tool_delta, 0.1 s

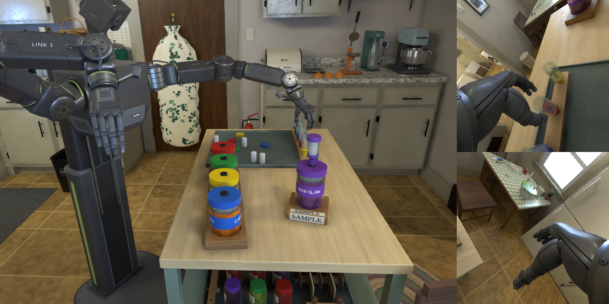R -248 262 688, 0 100 0, 32 0 -95, 81, tips 13 -10 103, 18 89 104, 3 90 105, -11 90 102, -24 88 86. L 308 467 1357, 0 100 0, -66 0 75, 47, tips 12 -10 104, 20 -68 105, 5 -69 105, -9 -34 56, -18 -33 50. Base. Camera 1447, -1 39 92, 100 2 0

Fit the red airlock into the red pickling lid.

L500500521500500500489t500494500i500505500m500505500r500500500l500500500 B500500500
